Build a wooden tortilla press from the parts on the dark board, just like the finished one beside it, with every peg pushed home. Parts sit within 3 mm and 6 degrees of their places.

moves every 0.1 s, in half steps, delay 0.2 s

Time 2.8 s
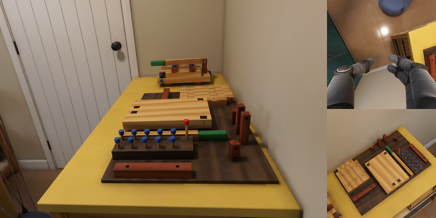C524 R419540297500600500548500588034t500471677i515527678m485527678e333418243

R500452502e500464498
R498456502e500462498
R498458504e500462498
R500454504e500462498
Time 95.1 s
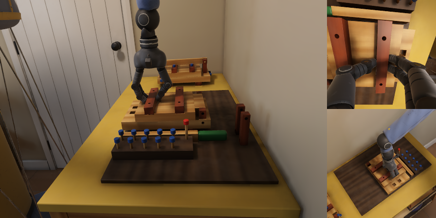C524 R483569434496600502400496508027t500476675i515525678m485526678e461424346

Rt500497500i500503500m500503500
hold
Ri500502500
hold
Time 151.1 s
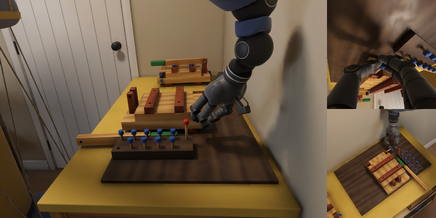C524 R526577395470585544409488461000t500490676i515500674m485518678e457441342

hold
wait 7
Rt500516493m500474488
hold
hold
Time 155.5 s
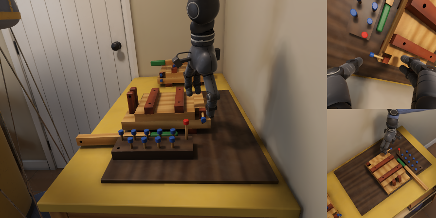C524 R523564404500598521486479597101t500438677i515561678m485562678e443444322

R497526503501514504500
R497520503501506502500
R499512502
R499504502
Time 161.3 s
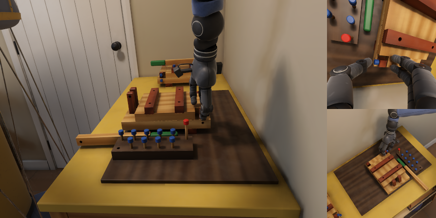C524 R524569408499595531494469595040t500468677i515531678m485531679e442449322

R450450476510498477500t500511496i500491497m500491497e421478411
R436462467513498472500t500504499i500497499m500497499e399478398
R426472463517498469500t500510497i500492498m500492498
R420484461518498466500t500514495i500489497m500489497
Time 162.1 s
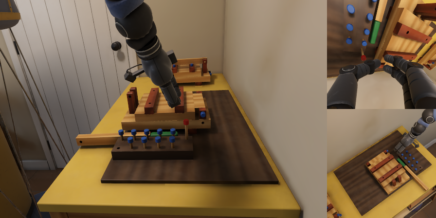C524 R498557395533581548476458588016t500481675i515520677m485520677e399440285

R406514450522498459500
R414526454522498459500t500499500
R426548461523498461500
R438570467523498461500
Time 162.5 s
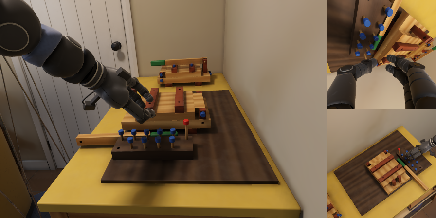C524 R479560385553561559462454580024t500477677i515523678m485523678e376434275

R454566475519500468500e515566517
R469550485513500478500e519558518
R486524495507500488500
hold
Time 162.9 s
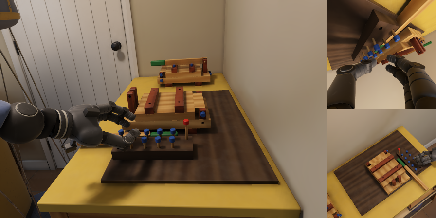C524 R469572379563539567451453573024t500476677i515523678m485523678e377444277

R496500501
hold
hold
hold
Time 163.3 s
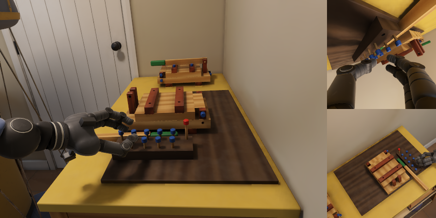C524 R469573379564538567451453573024t500476677i515523678m485523678e377446278

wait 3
R497502503
R499508502
R499516504502502499500
R499520502
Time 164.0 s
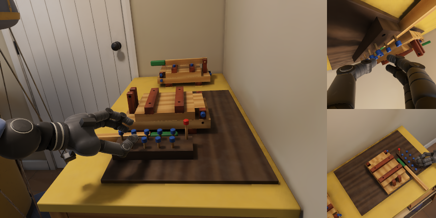C524 R469574379564538567451453573024t500476677i515523678m485523678e378447278

R498516501
R498510501
hold
hold
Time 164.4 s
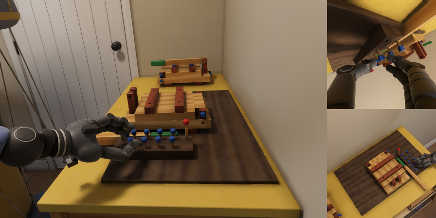C524 R469578379564537567451452573024t500476677i515523678m485523678e379451279

hold
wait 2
Rt500505500i500495500m500494500
R499500502
Rt500505500i500494500m500494500
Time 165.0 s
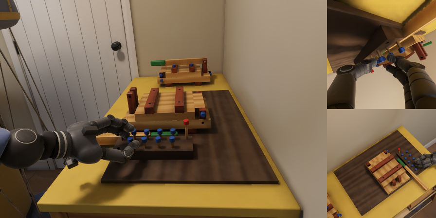C524 R469578380564537567451452573022t500477677i515522678m485522678e379451279

Rt500505500i500494500m500494500
R496496501t500505500i500494500m500494500
Rt500505500i500494500m500494500
Rt500499500i500499500m500494500
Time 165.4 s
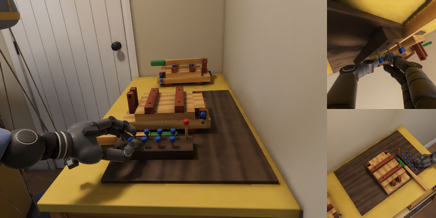C524 R469579380564537567451452573010t500483677i515516679m485515678e379451280

Rt500502499i500497498m500499499
Rt500510496i500490496m500494497
R499494502t500519491i500484493m500489494
R499484502t500524488i500480491m500485492
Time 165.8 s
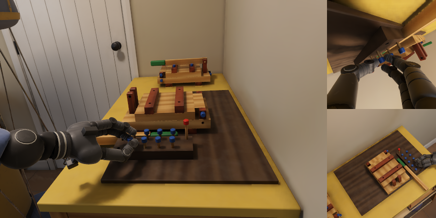C524 R469579380564537567451452573006t500483677i515515679m485509678e379451280

R499472502t500521490i500479491m500489495
R500452506497498503500t500516492i500480492m500495498
R507434513491496504500t500510496i500484494m500500501
R520416530484494510500t500506498i500486495m500502502
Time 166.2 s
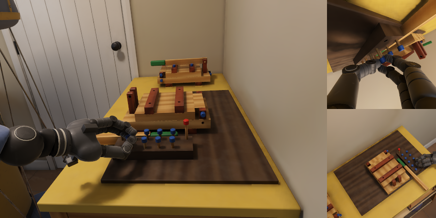C524 R469575380564538567452452573000t500489675i515516679m485500673e378447278

R531406548477492516500m500502501
R541412564472488520500t500510496i500484494m500500499
R549426576468486521500t500514494i500482493m500497498
R558450590464486520500t500516492i500480491m500495497
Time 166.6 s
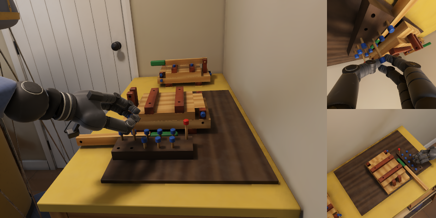C524 R474558387558551564452458577000t500488676i515516679m485502675e375434275

R565472601461486518500t500517491i500478490m500494497e609534546
R563486601463488518500t500518491i500477490m500493497e632540563
R562490596465490515500i500476489e639536574
R557492593466490513500e640534586
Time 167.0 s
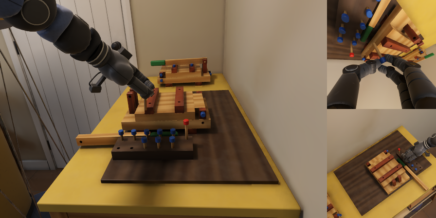C524 R486550405544573553449471581000t500489675i515516679m485501673e394440283

R554494587468490512500e638524594
R551494586470492512500
R548496583472492511500
R548496581472492511500
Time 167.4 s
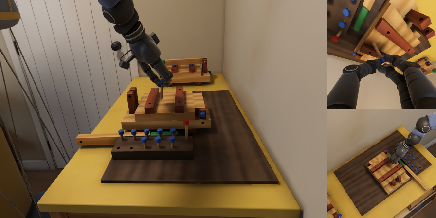C524 R498550423533587537445485582000t500489675i515516679m485500673e423445302

R546496581472494511500
R546496581472494511500e615488640
R546498581472492511500
R546498581472492511500
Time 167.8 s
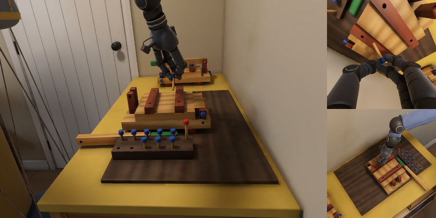C524 R509550439524594522441497581000t500489675i515516679m485500673e448445328

R543502578472492511500
R542508576471492509500
R541514572471494508500
R536526569471494508500
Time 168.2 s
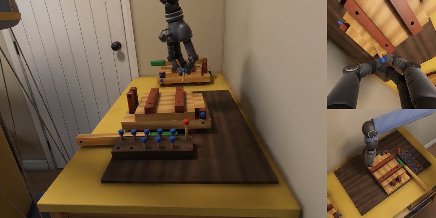C524 R519550455516599504436507576000t500489675i515516679m485500673e465442359

R530544560470492506500
R526560553470490506500
R523570548470490504500
R521576540472492503500t500517492i500475488m500494497e501528665
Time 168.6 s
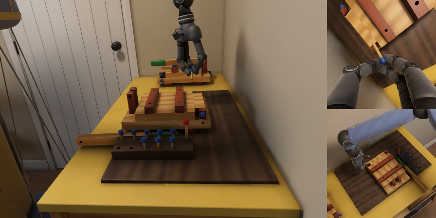C524 R528559468509598482430520569000t500489675i515516679m485500673e473443393

R517572533473492501500e493524655
R511552518479494499500e489514617
R505532503487496499500e492504574
R502514491e498496533
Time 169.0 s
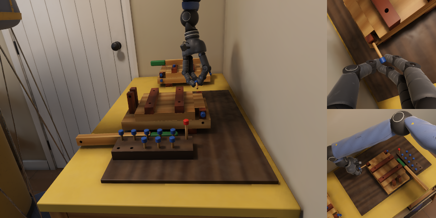C524 R532573474508593464426530560000t500489675i515515679m485500673e472447422

R497504490e501494512
Re500500506
hold
hold
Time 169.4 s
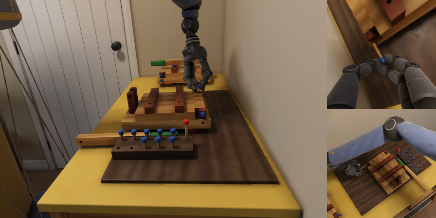C524 R532575472509592462425531559000t500489675i515515679m485500673e473445425

hold
hold
hold
hold
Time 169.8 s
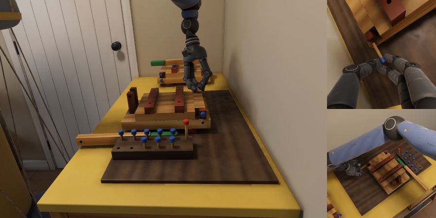C524 R532575473509592463425531559000t500489675i515515679m485500673e472445425

hold
hold
R496494499496500501500
R495494495494502500500e497498528
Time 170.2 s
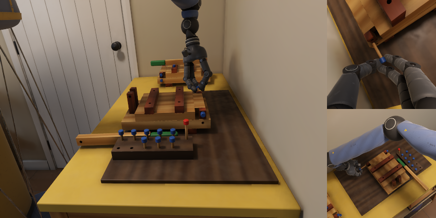C524 R532575473509592463425531559000t500489675i515515679m485500673e472445425

R496494493494504500500e497492528
R496496493e500494525
R497498495498502501500e499496521
R499502496e497498519
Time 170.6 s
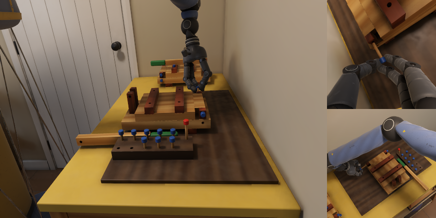C524 R532575471508591459426533559000t500489675i515515679m485500673e473443429

R499504496t500516493i500474488e498500517
R498502494e499502513
R497500497e498500509
R498496494e499502504
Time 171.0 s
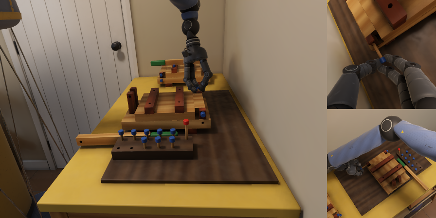C524 R532576470508591459427533559000t500489675i515515679m485500673e473441430

R497496495
R496496493
hold
R497496495
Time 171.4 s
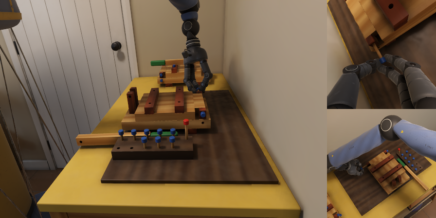C524 R532576469508591459427533559000t500489675i515515679m485500673e473440429

R496496493
R498496492
R496496493
R497496495
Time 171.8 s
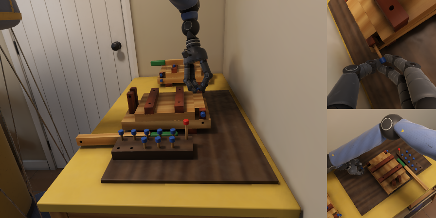C524 R532576468508591459427533559000t500489675i515515679m485500673e473440428

hold
hold
hold
hold
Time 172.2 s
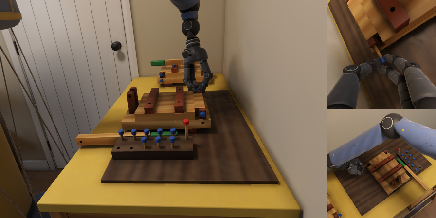C524 R532576467508591459427533560000t500489675i515515679m485500673e473440428

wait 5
Rt500508497i500486495m500497499
Rt500501500i500499500m500499500
Rt500499500i500501500m500501500
Rt500497500i500502500m500503500
R497496503t500496499i500503499m500504499
R497490505t500491500i500506499m500513502
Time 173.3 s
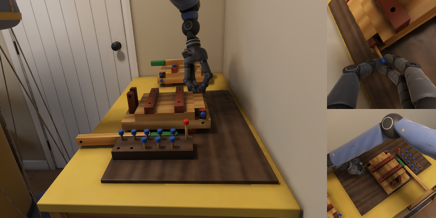C524 R532576467508591459427533560000t500487676i515518680m485501674e473440427

R496480509t500483500i500514499m500522503
R495472514502498499500t500477501i500520500m500524504
R494464516502490501500t500474501i500524500m500527503
R495462512505480503500t500474500i500525499m500529502
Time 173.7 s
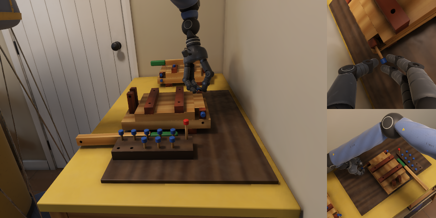C524 R532574468508591459427533559026t500474676i515527679m485517676e474438427

R496464507507470504500t500474500i500526499m500532501
R496470499508462508500t500483500i500517500m500525500
R495474497510458508500
R497474497510456508500i500502500m500506499
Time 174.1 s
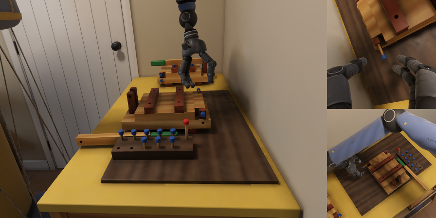C524 R531566470513593466415528544098t500438677i515561678m485557679e475430419

R497474497509456510500
R497474497509456510500e503468456
R495476497509456510500
R497476497507456513500
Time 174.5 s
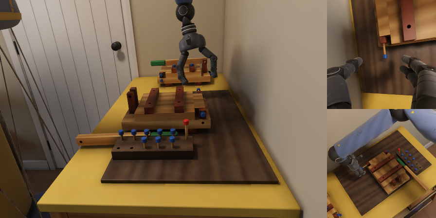C524 R531562470516596476404521519104t500436677i515563678m485563678e476422407

R497480495505456513500
R497482490505456513500
R494488485505456513500
R493494481504456514500
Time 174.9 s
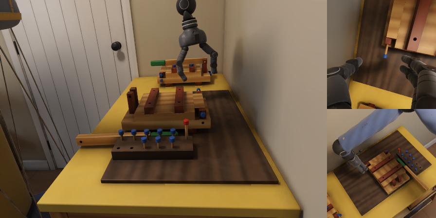C524 R531558468514598485402512487104t500436677i515563678m485563678e476416399

R493496481501456512500
R493496481501456512500e498484494
R493496481499456513500e499486498
R493496481497456513500e501490502
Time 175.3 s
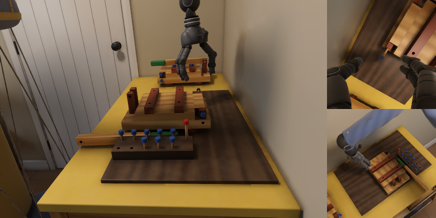C524 R530557465508599491411503455104t500436677i515563678m485563678e476412394

R495498483497456513500e502498506
R494506485497456513500e501522504
R496510491495456512500e503524518
R497514495493456512500e505518536
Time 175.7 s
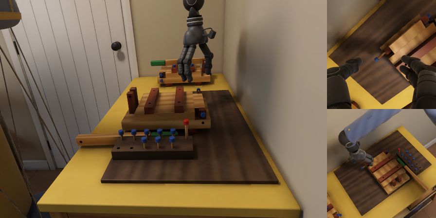C524 R529558460501600491433494426104t500436677i515563678m485563678e476411394

R498514499492454510500
R496520499492456508500
R496520499492460508500e504542530
R496522501491464506500e504562522
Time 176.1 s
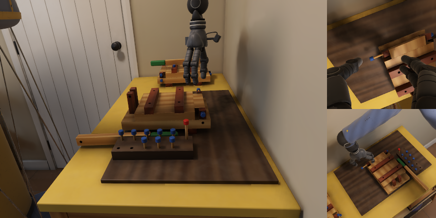C524 R528562459497599485462485409104t500436677i515563678m485563678e476412402

R495528497493474506500e499554519
R498526499497486503500
R498522501498494501500
R497514503
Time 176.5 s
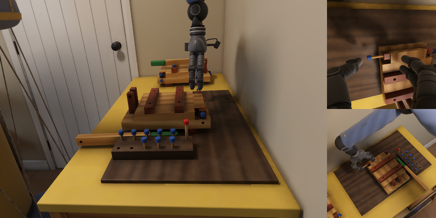C524 R528567458495598481481480404104t500436677i515563678m485563678e476421405

hold
hold
R498498501
hold
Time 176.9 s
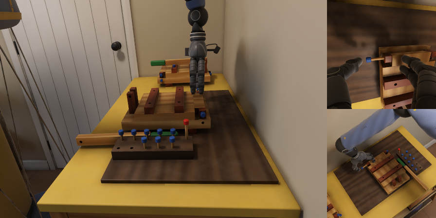C524 R528570458495598480483480404104t500436677i515563678m485563678e476423406

hold
hold
hold
hold
hold
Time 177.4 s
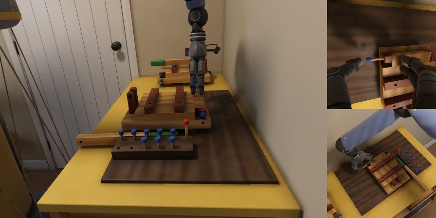C524 R528570458496598480483480404104t500436677i515563678m485563678e476423406

R495502495499500498500
R494506491501502496500
R494508491505502497500
R496506493508500498500
R497504495508500498500
R497508497506500498500
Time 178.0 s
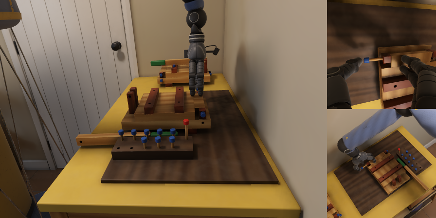C524 R528572457497598482482482403104t500436677i515563678m485563678e476423401

hold
hold
hold
R496508499
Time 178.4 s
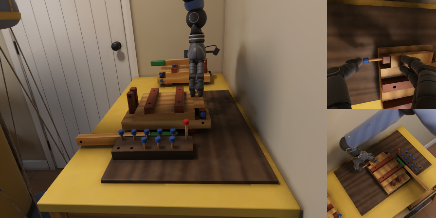C524 R528572456498599483481483403104t500436677i515563678m485563678e476423400

Rm500500501
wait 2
Ri500501500
Rt500504500i500496500m500495501
R497508495t500512499i500488500m500487500
R496506493504500499500i500488500
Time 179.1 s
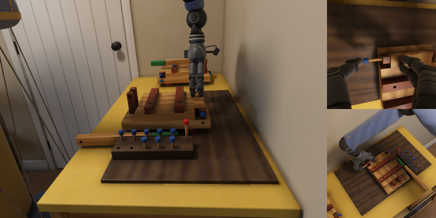C524 R528572456497599483481483403103t500437677i515562678m485563678e476423401

R497506495t500497500i500487501m500487501
R497506495504502499500i500487501m500487501
Ri500487500m500487500
R495508497502502499500i500488500m500488500
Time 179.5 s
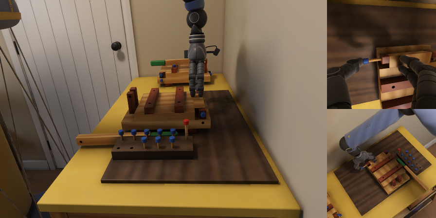C524 R528572455497598482481482404097t500437677i515556678m485556678e476423400

R495508497i500488500m500488500
R496508499i500488500m500488500
R496508499501502498500i500488500m500488500
R497508497i500488500m500488500
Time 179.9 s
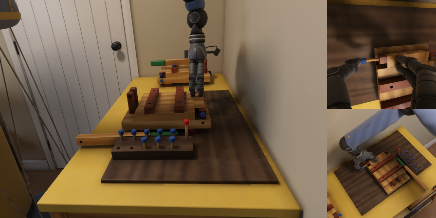C524 R528572454497598481480481404097t500433676i515552678m485552678e476423400

R497508497502502499500i500488500m500488500
R497508495502502499500m500488500
R497510495502502499500t500510501i500498500m500498500
R497510495500502500500t500519500i500493499m500493499
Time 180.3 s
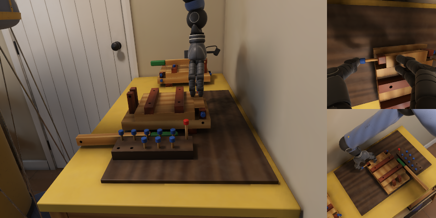C524 R528571453496598479479479405094t500431676i515548678m485549678e476423401

R497510495500502500500t500528499i500487498m500487498
R496508493500504500500t500531498i500482498m500482498
R496508493500504500500i500483498
R494508493500504500500t500525496i500479497m500480497
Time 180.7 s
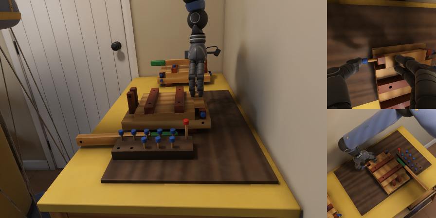C524 R528572452495597477477477406071t500449676i515542677m485543677e476424403

R495508495500502500500t500523496i500479497m500479497
R496508499t500520496i500480497m500480497
R498506507500500500500t500501501i500505502m500507503
R497506513498502501500i500510503m500513504
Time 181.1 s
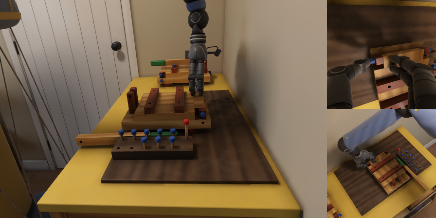C524 R527571451494597475476475406048t500460676i515533676m485529675e476424405

R496500517494502501500i500513503m500515504
R496494517490500501500i500510502m500513503
R497492513492500500500i500503500m500506500
Ri500498499m500498499
